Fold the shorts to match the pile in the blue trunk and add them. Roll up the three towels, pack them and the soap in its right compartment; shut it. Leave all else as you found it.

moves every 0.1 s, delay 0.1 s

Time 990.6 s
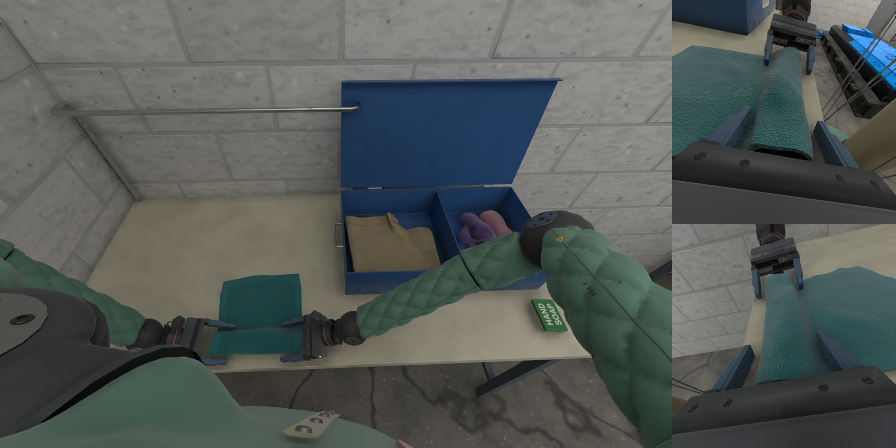C550 R461714319408539496494495600088e604606326 L424713317592539503502505400088e329574316 E520549

hold
R500499498501500500494 L500499499500500500494
R501499498501500500494 L500499499500500501494
hold
R500499499500500500494
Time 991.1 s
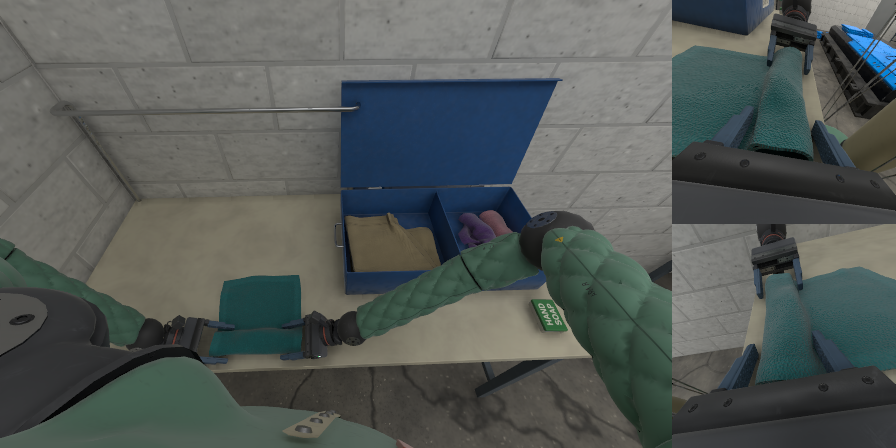C550 R461714318408539496494495600076e604606326 L424713317592539503502505400081e329574316 E520549

L501498499500500500494
R500499499500500500494
L501499499500500500494
R501498498500500500494
L501499498500500500494
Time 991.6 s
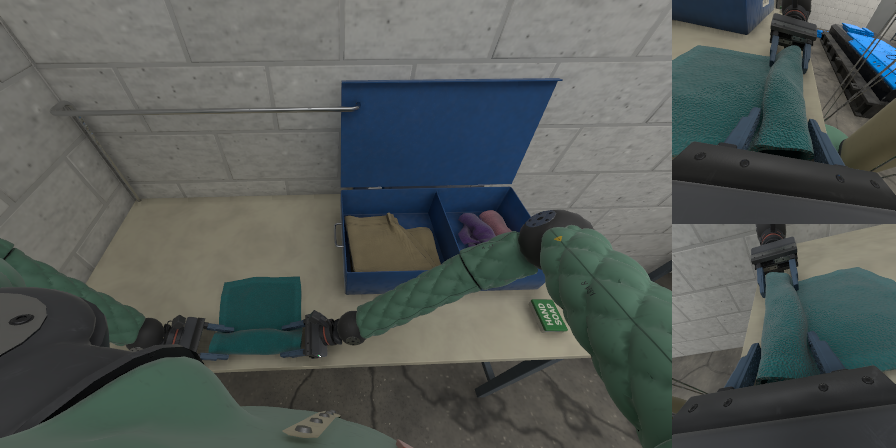C550 R461714319408539496494495600064e603605326 L424713317592539503502505400064e329574316 E520549

R501499498500500500494
R500499499 L500499499500500500494
R500499499500500500494 L500499499
L500499499500500500494
R500499498500500500494
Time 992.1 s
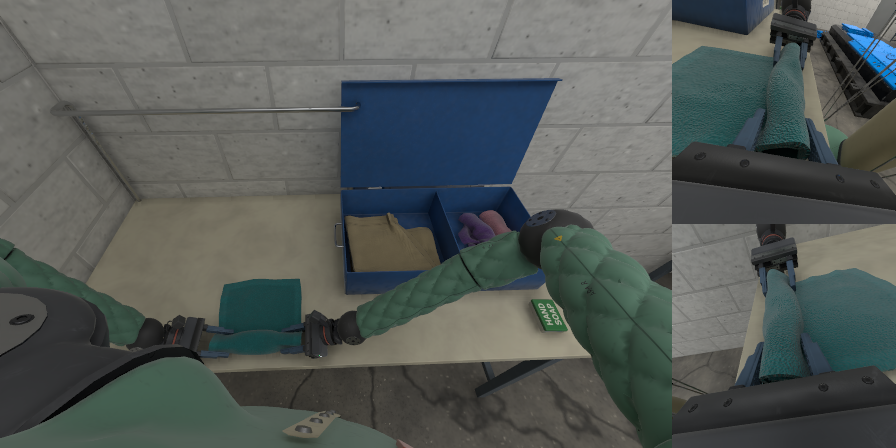C550 R461714319408539496494495600047e603605326 L424713317592539503502505400052e329574316 E520549

L501499499500500500494
R501499498500500500494
L501499499500500500494
R501499499500500499494
L500499498500500501494
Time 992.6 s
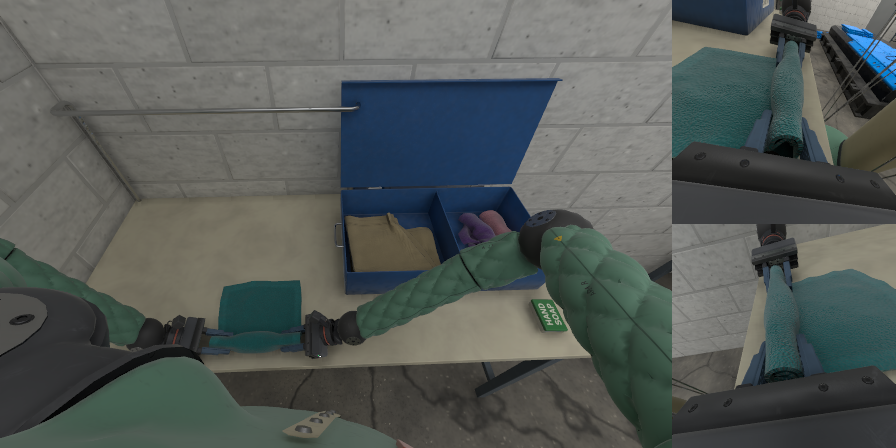C550 R461714319408538496494495600035e603605326 L425713317592539503502505400035e329574316 E520549

R500499498500500500494
L500499499500500500494
R501499498501500500494
R501499499 L500499499500500500494
R501499499500500500494
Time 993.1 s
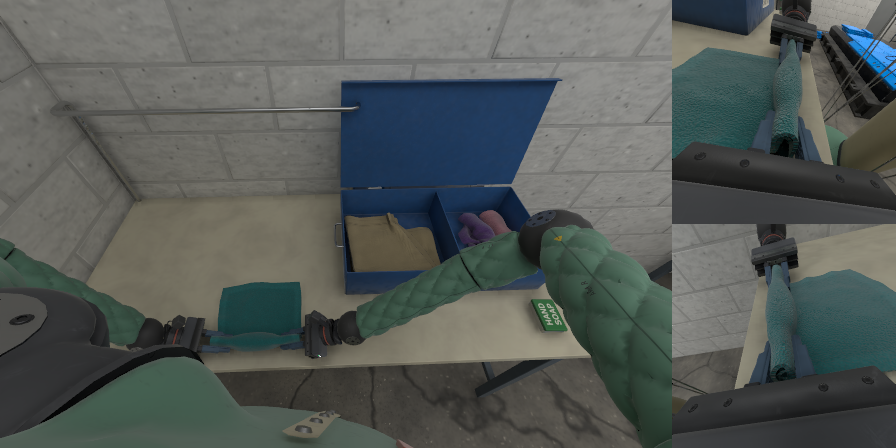C550 R461714319408539496494495600023e603606326 L425713317592539503502505400025e329574316 E520549

L500499499500500501494
hold
hold
R501499499500500499494
L500499498501500500494
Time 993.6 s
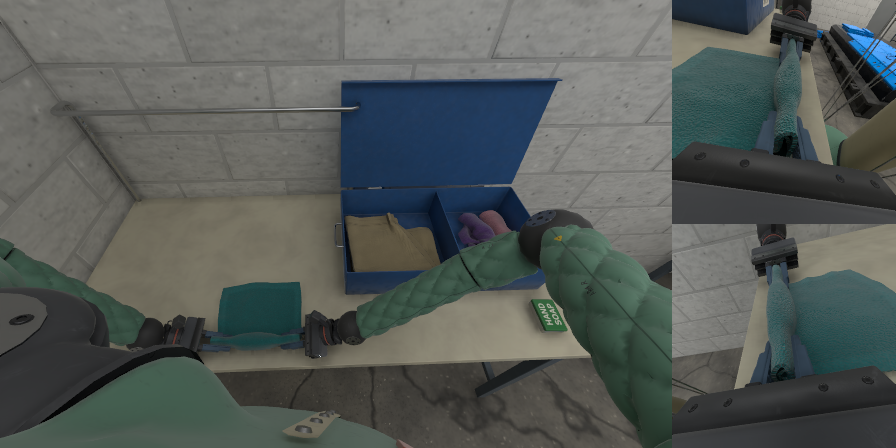C550 R461714319408539496494495600021e603605326 L425713317592539503502504400020e329574316 E520549

hold
L500499499500500500500
hold
L500499499500500500504
R501497499501500501500 L500497499501500500500
R501488500505499505500 L500488501505502496500
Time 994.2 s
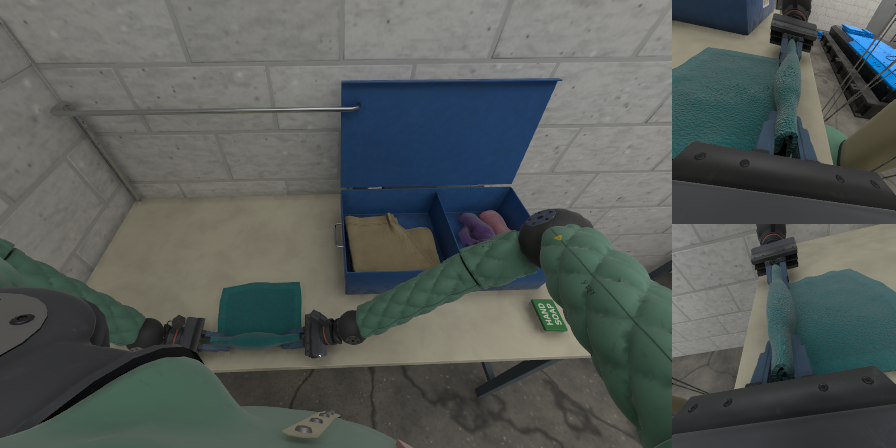C550 R461713319408539496494496600020e603605327 L424713317592539503502505400019e329574316 E520549

R501478502510497509500 L500478503510504492500e494497490
R500475504513496512504 L501474504514504489500e494499489
R499477506514495512500 L501477504515504489500e497503493
R499482506515496511500 L501482507517504490500
R499484507517496510500 L501485508518504491500
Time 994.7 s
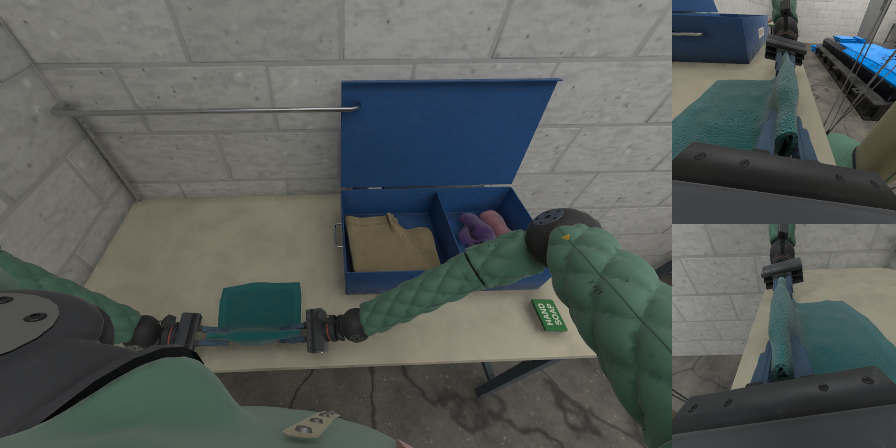C550 R461705321403526496490478597020e605604326 L425705319597526504498522402019e326573311 E520549

R500486507518497509500 L501486508519504493500
R501488507519497508500e498502500 L500488506519503494500
R501490506519497506500e498502500 L500489506520503495500
R501490507519497506500 L500490506520503496500
R501491507519498506500 L499490507520502496504
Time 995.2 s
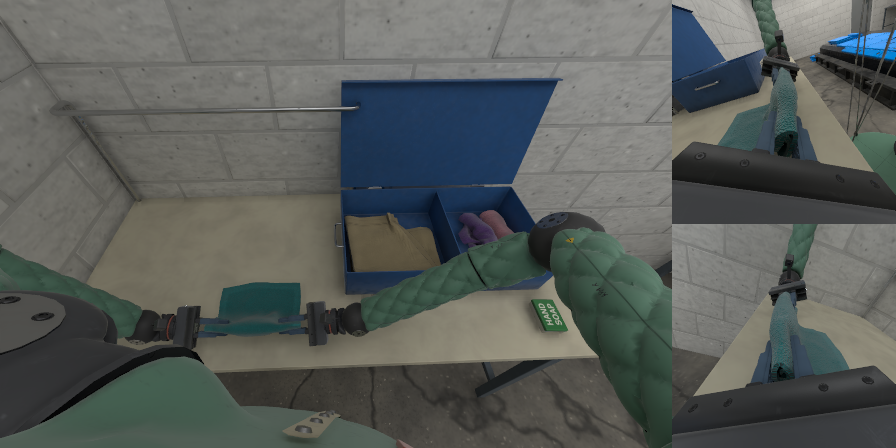C550 R460698325401513496490447584020e607606324 L425698323599512504497552415019e326574311 E520549

R501491506520498506500e505512492 L499492507520502496500
R501492506520499505500e509517487 L500492506520502497500
R502493507520499504500e508515488 L500493506521501497500
R502493506520499504500e504510493 L500493505521501497500
R502493505520499504500 L499494505521501498500
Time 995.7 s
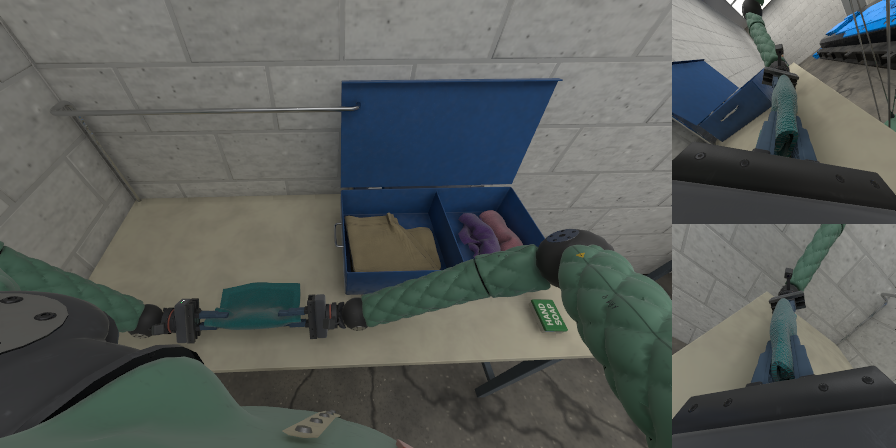C550 R460695329400505496494421561019e612612319 L425695327600505504498579439018e326574311 E520549

R502494504521499504504 L499494505521501498500
R502494504521499503500 L499494504521500498500
R502495503521500502500 L500494503521500499500
R502495503520500502500 L499494501521500500504
R502494501520500502500 L499494500521501500500
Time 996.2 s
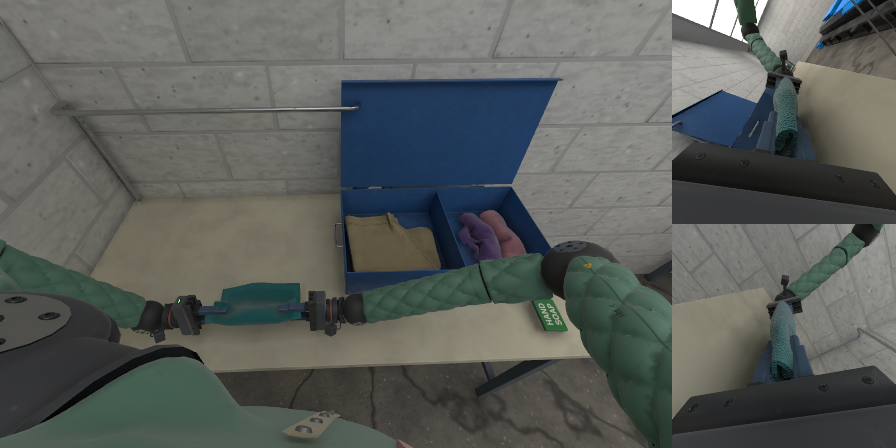C550 R460692331400501496498404528019e615616315 L425692330600500504501596471018e326574311 E520549

R502494500521500501504 L499494500521501501500
R502495500521500501500 L500495500521500501500
R502495500521500501504 L500495499521500501500
R502495500521500501500 L500495499521500501504
R502495500521500500504 L499495499521500501500
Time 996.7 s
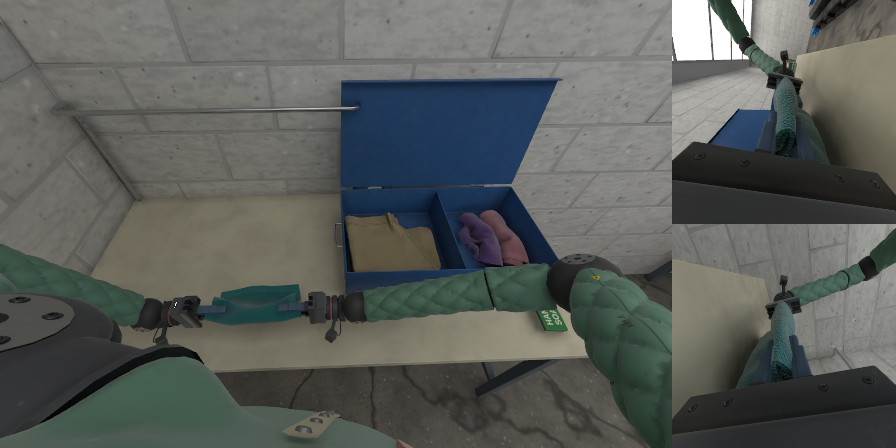C550 R460690332400500496501400492016e618620311 L425690331600500504500600508017e325573310 E520549

R502495500521500501500 L499495499521500501500
R502495499522500501500 L499495500521501501500
R502495499521500501500 L500495500521501501500
R502495499521500500500 L499496499521500501504
R502495500521500501500 L499496498521500502500
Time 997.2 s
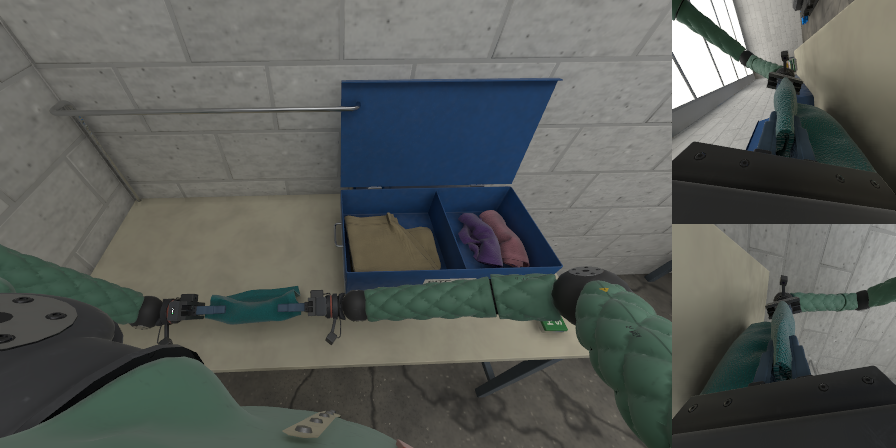C550 R460688333400500496502410457016e621625306 L425688332600499504499590543016e324572308 E520549

R502495500521500501500 L499496499521500502500
R502496499521500501500 L499496499521500501500
R502496499521500500500 L500496499521500501500
R503496500522500500500 L500496499521500502500
R503496500522500501500 L500496499521500502500
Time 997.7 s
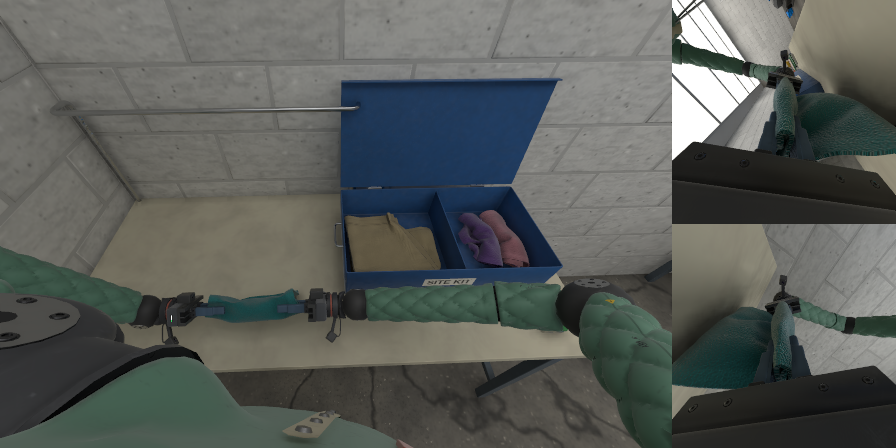C550 R460687333400500496503431427016e623628302 L425686332600499504497569573016e324571307 E520549

R502497499521500501500 L499497498521500501500e502500504
R502497499521500501500 L499497498521500501500
R502496500521500500500 L499497499522500502504
R502498499521500500500 L499498498522500502500
R502498499521500501500 L499499498521500502500
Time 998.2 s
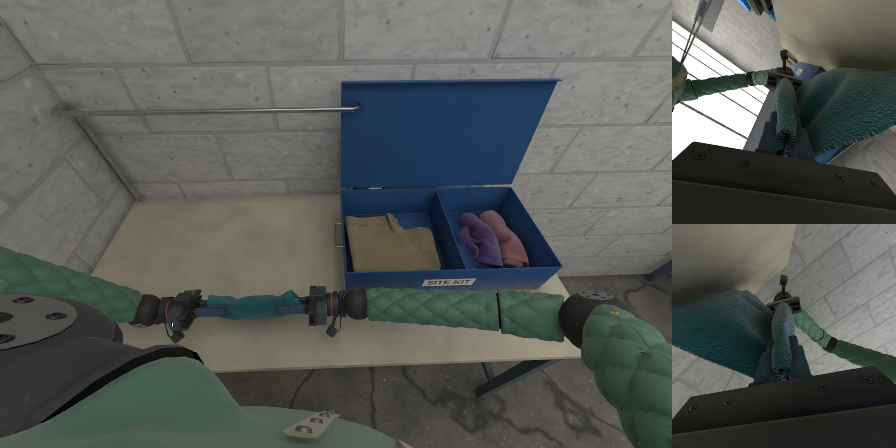C550 R461686333400500496504463407016e624632298 L425685332600499504496537593015e323570307 E520549

R502498499522500501504 L500499498521500501500
R502498500522500501500 L500499499521500501500
R502499500522501500500 L499499499522500502500
R502499499522501501500 L499499499522500502500
R502498499522500501500 L499499498521500502500
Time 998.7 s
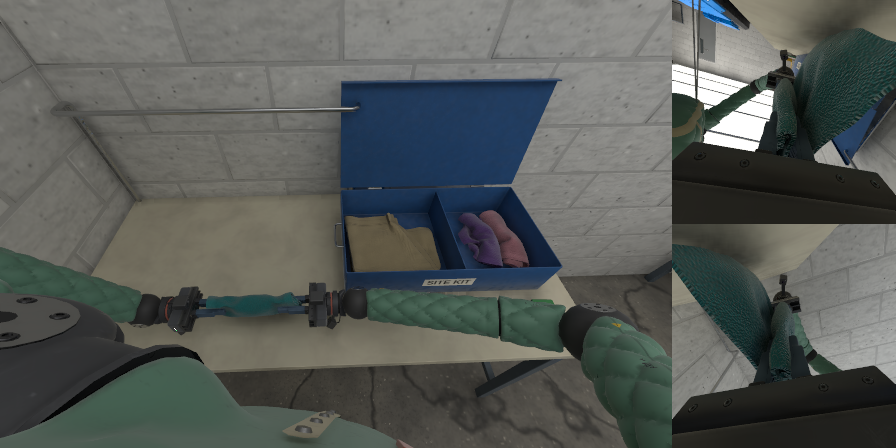C550 R461685333400500496504499400015e624637293 L425685332600499504496501600015e323570307 E520549

R502499498521500500500e498506497 L499500497521500502500
R502499499521500500500 L499500497521500501500
R502499498521500501500 L500500498521500501500
R502499498521501501500 L499499498521500502500
R502499498522501501500 L499500497521500502500
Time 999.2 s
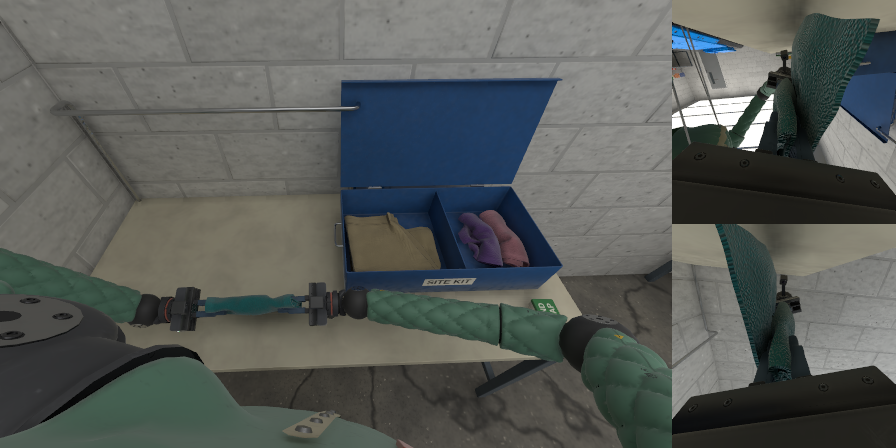C550 R461685333400500495504535406015e625641289 L425685331600499504496465594015e323570307 E520549

R502499498522500501500 L499500497521499501500
R502500498521500501500 L499500498522499501500
R502500497521501500500 L499500498522500502500
R502500497522501500500 L499500497522500502500
R502499498522500501500 L500500497521500501500
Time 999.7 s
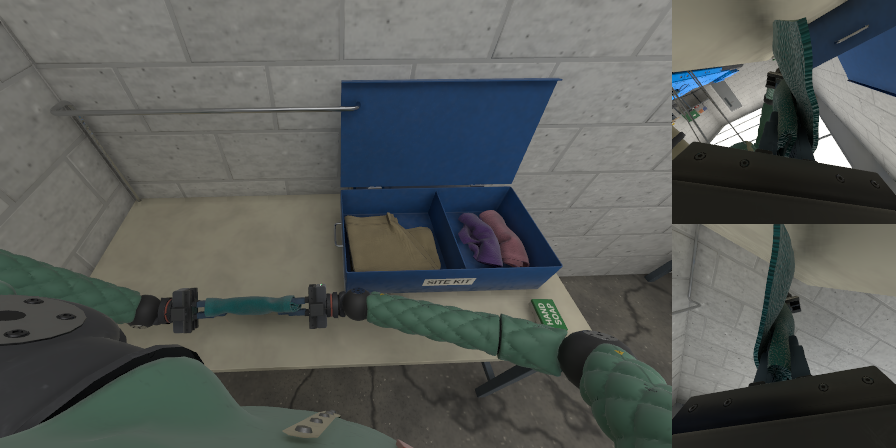C550 R461686332400500496503567426015e624646284 L425685331600500503497433574015e323570306 E520549

R502500498521500501500 L499501497521499501500
R502499498521501501500 L499501497521499501500
R502500497521501501500 L499501497521500501500
R502501497522500501500 L500501497521500502500e503503505
R502502498522500500500 L500503497522499502500
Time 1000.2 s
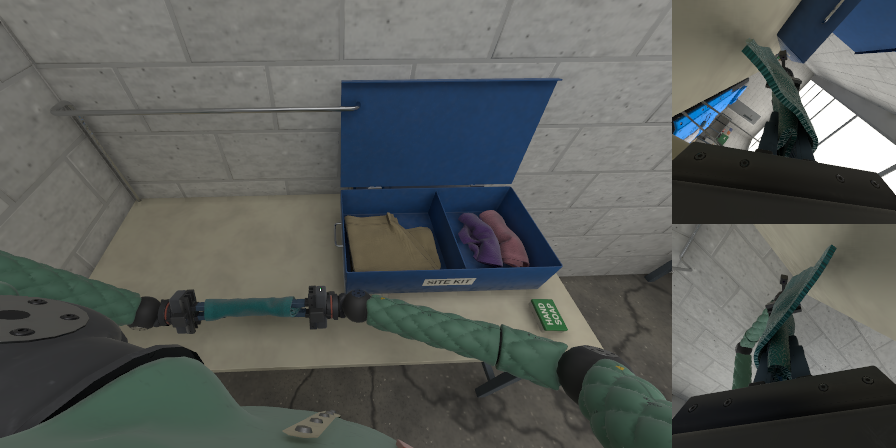C550 R461686331400500496502589454015e623651278 L425686330600499503498411546015e323571306 E520549

R502504498521501500500 L499504498521499502504
R502505498521501499500 L499507497521500503500
R502507497521500499500 L499508497521500503500
R502508498521500499500e495505497 L499509497521500503500
R502510498521500498500e495505497 L499510497521500504500
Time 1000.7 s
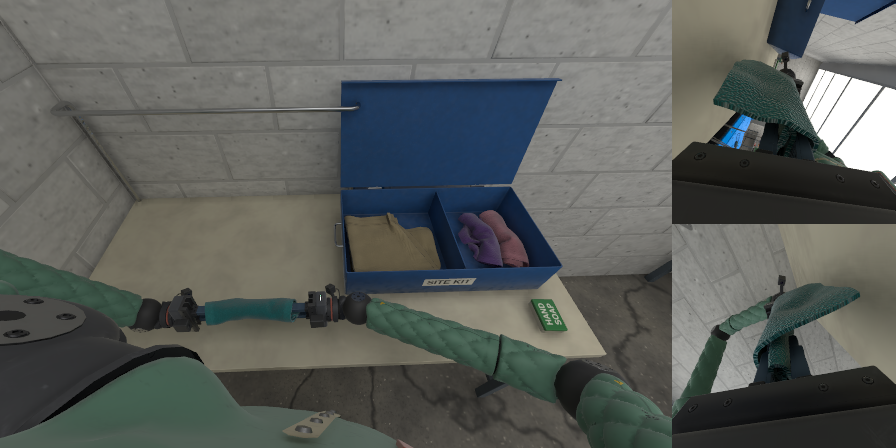C550 R461689331400502496502599490015e622655273 L425689329600502504501401510014e324573307 E520549

R502510497521500498500 L499510497520501505500
R502510497521499498500 L500511496520501505500
R502510496520499497500 L500511496520501504500
R502510497521499497500 L499511496521501504500
R501510496521499497500 L499511496520501505500
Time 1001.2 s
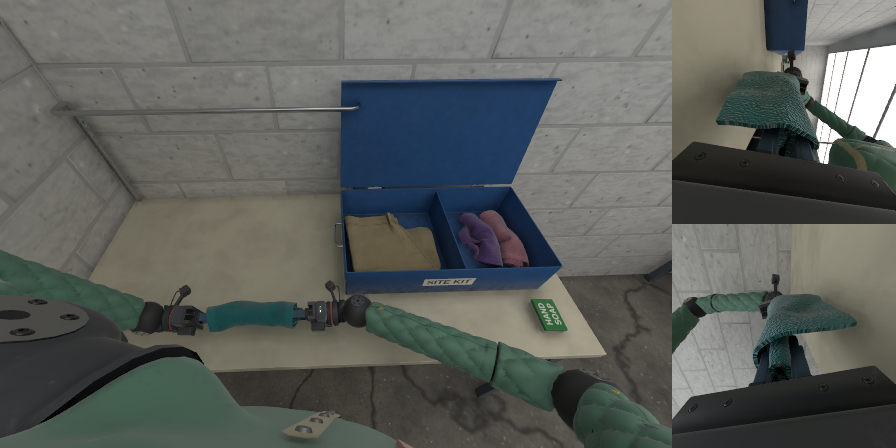C550 R461695330400507495506596526015e621658270 L426695328600507503507404475014e324575308 E520549

R501509495521498497500 L499511495520501506500
R502509494520498496500 L500510494520502506500
R502509494520498495500 L500510493520503506500
R502509493520497494500 L500510492519503507500
R502509493520497494500 L500510491519503508500
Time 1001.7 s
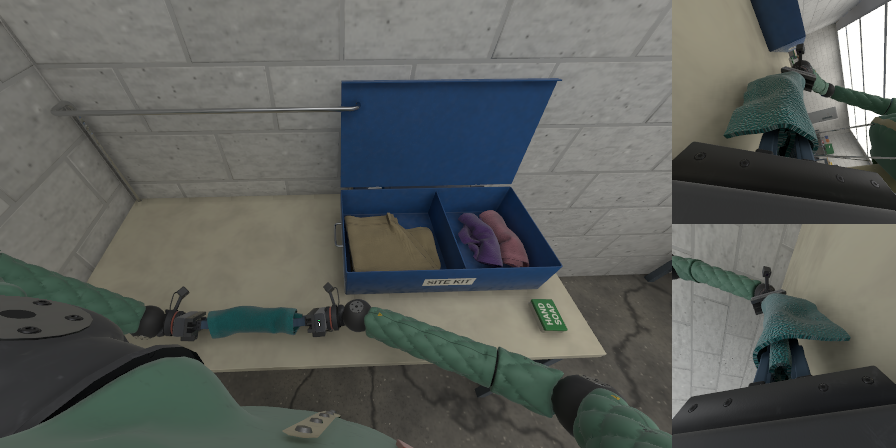C550 R461701327401515496510581558015e620659268 L426701326599515503514419443014e325577308 E520549

R502510492519496493500 L499510491519503509500
R501510490519496493500 L499511491519504509500
R502509490519495492500 L500511490518505510500
R502509490517495493500 L500510489516505509500
R502505494511497495500e501489516 L500506493510503506500
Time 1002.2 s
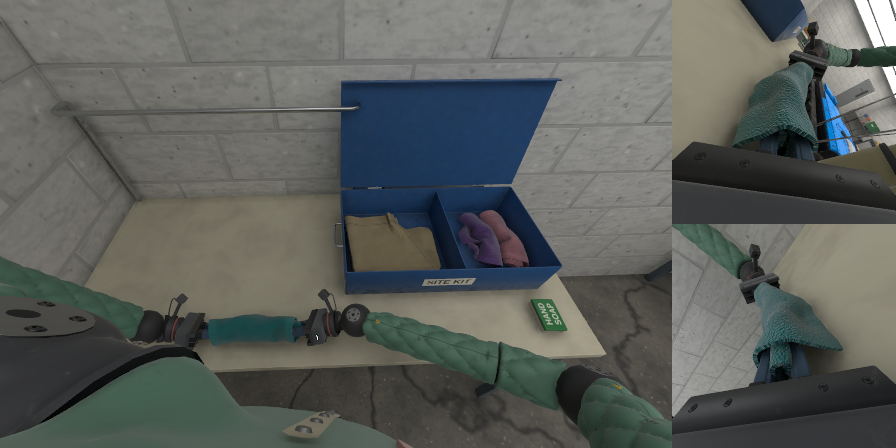C550 R461707323404528496513556582015e623655272 L425707322596528503519444419014e324576307 E520549

Re499494510
L500499499
hold
hold
R501499500501500500508
R501500501501500500512
